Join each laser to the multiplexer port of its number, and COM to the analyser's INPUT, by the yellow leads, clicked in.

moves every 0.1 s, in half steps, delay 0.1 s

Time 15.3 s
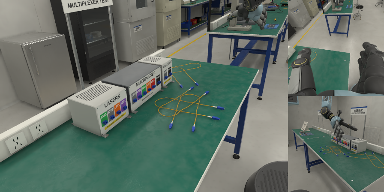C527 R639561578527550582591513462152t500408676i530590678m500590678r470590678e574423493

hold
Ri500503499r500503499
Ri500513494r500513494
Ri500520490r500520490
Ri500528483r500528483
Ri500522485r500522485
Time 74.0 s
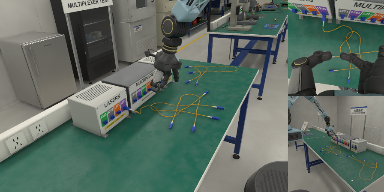C527 R512609476473596507545507589023t500476657i530625656m500522660r470625657e595449434

R563468531505484507500
R556474533505484504500
R558476537505484504500
R573474557507480501500
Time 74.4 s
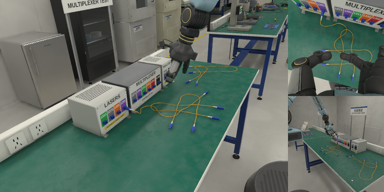C527 R525602482467594507534505594023t500476657i530625656m500522660r470625657e605437452

R586474578513476497500
R589480593515472494500
R584490599516472493500
R575498605518472491500
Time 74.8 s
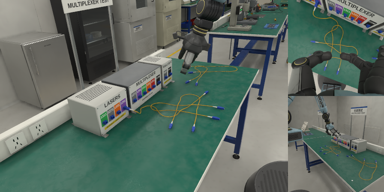C527 R542597498467594509517496598023t500476657i530625656m500522660r470625657e616429470

R566504606518474491500
R559512602515476491500
R552516601515476491500
R545524603515474491500
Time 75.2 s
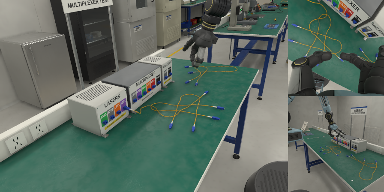C527 R555598519470594514499485599023t500476657i530625656m500522660r470625657e622429485

R538532608514472489500
R530546615511472486500
R518556618505470484500
R506566613498470480500
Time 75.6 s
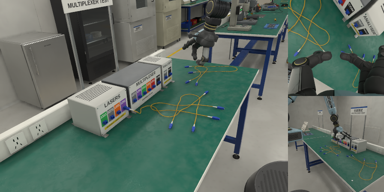C527 R563606541475595517477477595023t500476657i530625656m500522660r470625657e618437500

R495574607492472481500e430584557
R486582597488472480500e431596563
R484586593485472483500e443604573
R487588585487474487500
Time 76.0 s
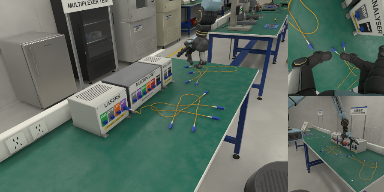C527 R562621562486599505455489589023t500476657i530625656m500522660r470625657e605455513

R490588566491478492500
R492580545495484496500
R494564526500490500500
R497542510
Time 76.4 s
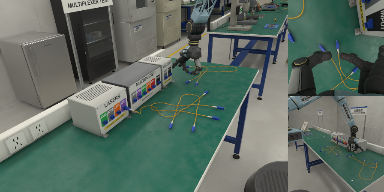C527 R560639574492600497442498582023t500476657i530625656m500522660r470625657e600473525

R499518502
hold
hold
R500500500
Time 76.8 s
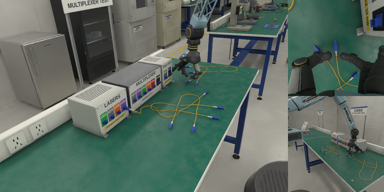C527 R560642575491600498442497581023t500476657i530625656m500522660r470625657e600474526

hold
R496512499500492500500
R493524497500482500500
R494532498500482500500
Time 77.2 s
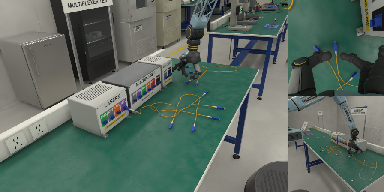C527 R560644575491600497439497579023t500476657i530625656m500522660r470625657e600476527

R497532500
R500524500
R500518500
R501512498t500500501
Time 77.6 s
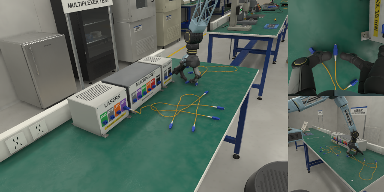C527 R559649575491600497434497575022t500477657i530625656m500522660r470625657e599480529

hold
R500504500t500499502m500500501
hold
Rt500498502
Rt500501501m500498500
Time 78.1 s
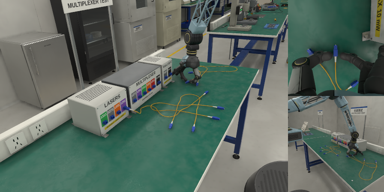C527 R559650574491600497434497575021t500477657i530625656m500521660r470625657e599481529

Rt500504501m500495500
hold
Rm500495500
Rt500503501m500496500
Rm500496500
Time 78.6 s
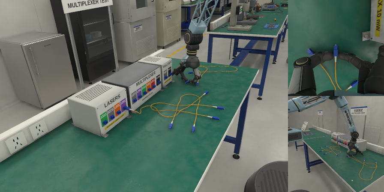C527 R559650574491600497434497575012t500481657i530625656m500516660r470625657e599481530

Rt500499501m500500501
Rt500504498i500497503m500490495r500497503
Rt500512492i500494505m500478485r500494505
Rt500520487i500493506m500468475r500493506
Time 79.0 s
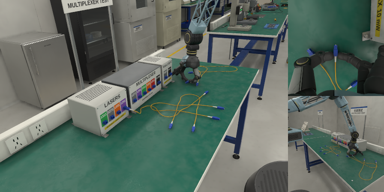C527 R559650574491600497434497575007t500482656i530622659m500512658r470622659e599481530

R500502500i500492506m500470477r500492506
R500498500t500521488i500492506m500468477r500492506
R500492500i500492506r500492506
R498484499i500492505m500468476r500492506
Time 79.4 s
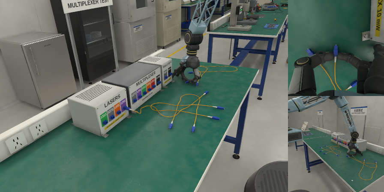C527 R559650575491600497434496575006t500484656i530613666m500513659r470616664e600480529

R500478497i500492505m500467475r500492505
R500472500i500492505r500492505
R502472501i500492505r500492505
R500476500i500492504r500492505
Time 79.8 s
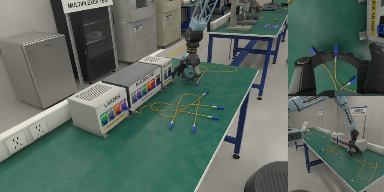C527 R559645575491600497434496575006t500484656i530603672m500513659r470606670e601476528

R500484500i500493504r500492505
R499490502i500494503r500493504
hold
hold
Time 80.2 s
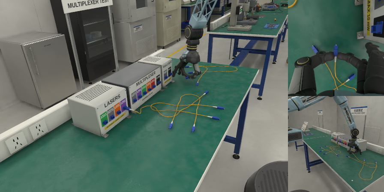C527 R559643574491600497434497575006t500484656i530595676m500513659r470597676e601475527

R500500500i500505497r500506497
Ri500520488r500519488
Ri500521487r500521487
Ri500520486r500519486
Ri500515489r500514489
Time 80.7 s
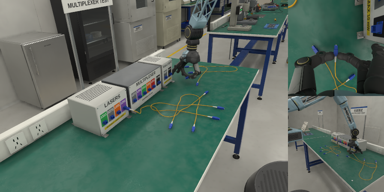C527 R559643574491600497434497575006t500484656i530616664m500513659r470618663e601475527

Ri500510492
hold
Ri500502498
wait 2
R503482500
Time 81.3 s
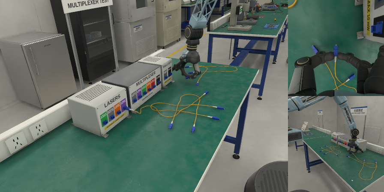C527 R559643574491600497434497575006t500484656i530626656m500513659r470626656e601475527

R505464497502502501500
R502446488508514506500
R496442473514530511500
R484444459519546521500
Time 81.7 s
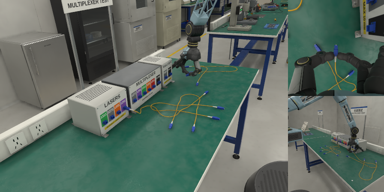C527 R559635573488599501439492579006t500484656i530626655m500513659r470626656e604465522

R479454450520556529500
R476466444513564531500
R471474440500568531500
R465482433489570527500
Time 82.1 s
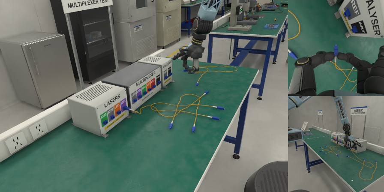C527 R554626564474595520479474594006t500484656i530626655m500513659r470626656e611455519

R464486430477570522500
R461494424471570520500e503498503
R461502427472566519500e501506511
R473508447480546509500e488508496
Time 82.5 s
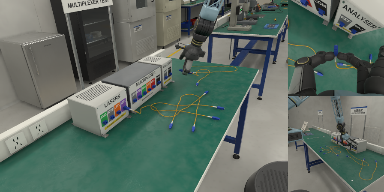C527 R547624549470593520531489594006t500484656i530626655m500513659r470626656e613453520

R486508470489522501500e474504471
R489504486494508498500e465498454
R489502488497504497500
R490506490495506496500
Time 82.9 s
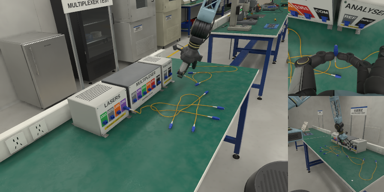C527 R543625543471594518547497588006t500484656i530626655m500513659r470626656e607454512

R492508488495506496500e443506412
R490502487495506496500e445506406
R493500489497506495500e451508414
R492500488498506496500e457512423
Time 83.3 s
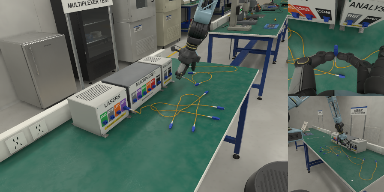C527 R542626541474595516550499586006t500484656i530626655m500513659r470626656e596455496

R492504488498506496500e462516433
R493504489495508496500e465516438
R493504489495508496500
R492502488495506496500
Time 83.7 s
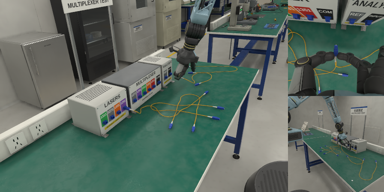C527 R540627539478596514555500584006t500484656i530626655m500513659r470626656e589458484

R492504488498506496500
R483510489496504492500e467532445
R468518489495504483500e450556428
R456522490495502478500e443572425
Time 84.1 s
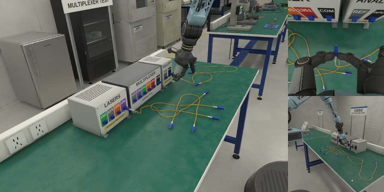C527 R537628537482598512558500582006t500484656i530626655m500513659r470626656e582464473

R457524493496500479500e450570444
R461522504499500486500e468554482
R469518513e482536506
R481510510e492516509
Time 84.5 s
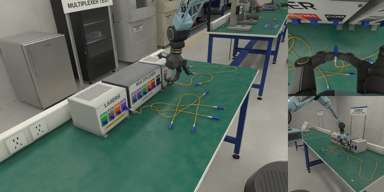C527 R529633536495599510558495581006t500484656i530626655m500513659r470626656e575476467

Re497504503
hold
hold
R487510510
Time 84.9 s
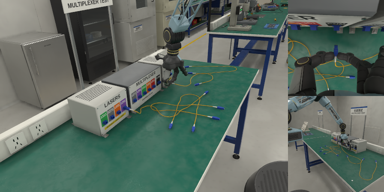C527 R528634537495599510558495581006t500484656i530626655m500513659r470626656e574476467

R475518518500502500500
R464518525
R464508525
R472500519
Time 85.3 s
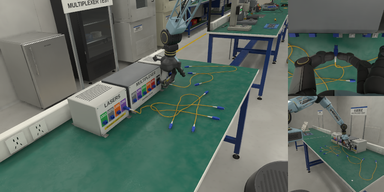C527 R522636541495599510559495581006t500484656i530626655m500513659r470626656e572483469

R483500512
R487500507
R489500507
hold
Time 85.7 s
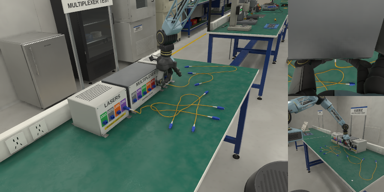C527 R519637543495599510559495581006t500484656i530626655m500513659r470626656e571485470

hold
R497498503
hold
hold
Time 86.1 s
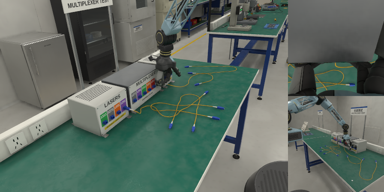C527 R518637543495599510559495581006t500484656i530626655m500513659r470626656e571485470

R493498505500502503500
R488500508499504504500
R484500510501504506500
R484500510502504504500
R483498512500504503500
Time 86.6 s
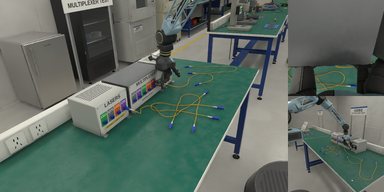C527 R517637544492599510560496580006t500484656i530626655m500513659r470626656e571485471

R479498514
hold
R483500512
R488500508
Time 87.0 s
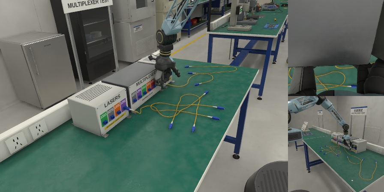C527 R517637544492599510561497579006t500484656i530626655m500513659r470626656e571485472

R495500503
R500500500
R504500498
hold
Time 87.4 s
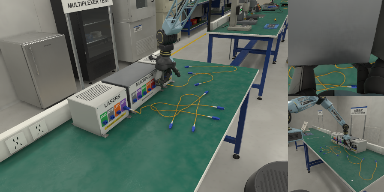C527 R517636544492599510561497579006t500484656i530626655m500513659r470626656e571484472

hold
hold
Rt500511494m500481489
Rt500501500m500499500
Rt500499500m500500501
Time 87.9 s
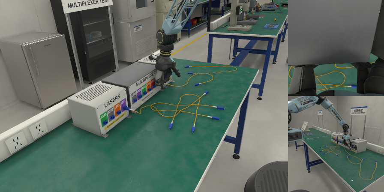C527 R517637544492599510561497579006t500483657i530626655m500513660r470626656e571484472

Rm500500499
Rt500499499m500500499
Rt500499499m500500499
Rt500495499m500504499
Rt500492500i500499501m500508499r500499501
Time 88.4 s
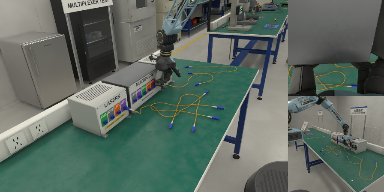C527 R518637544492599510561497579012t500481656i530626655m500516660r470626656e571484472

Rt500494501m500508500
Rt500498501m500504500
Ri500499501
Rt500501501
R507496495
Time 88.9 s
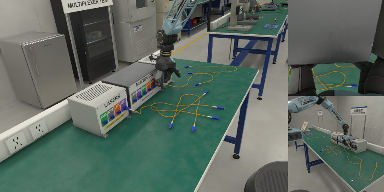C527 R518637544492599510561497579023t500476657i530625657m500522660r470625657e571484472

R518486491
R534472487502494501500
R551458488505484507500
R555460493505480509500m500499501
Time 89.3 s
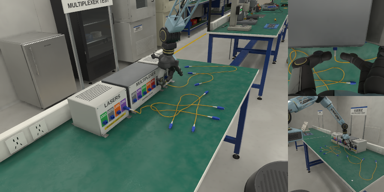C527 R523632541490599511558497582023t500476658i530625657m500522660r470625657e576475472

R543470501507482511500e544434538
R526484509505484509500e535456539
R519488508505486509500e532464539
R522488510507488511500
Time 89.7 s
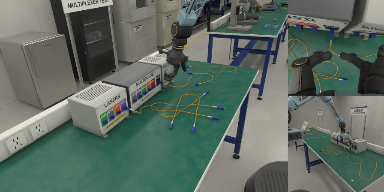C527 R530627542481597514548497588022t500476658i530625657m500521660r470625657e584464480

R524488509507488511500
R524488509508488509500
R526486513506486508500
R537488517509480505500
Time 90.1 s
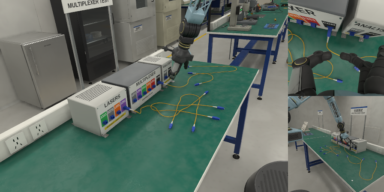C527 R535625544473595517540494592022t500476658i530625657m500521660r470625657e594457495

R548488526512476502500
R553490527513474500500
R560490531514468496500
R579496539516460490500
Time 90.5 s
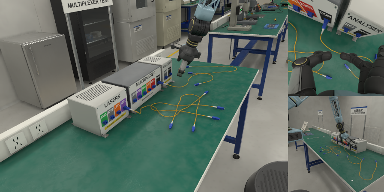C527 R545622549470593521522485597022t500476658i530625657m500521660r470625657e608452512

R593506547515452484500
R597516548512450479500
R589532546501450473500
R575548538487454469500
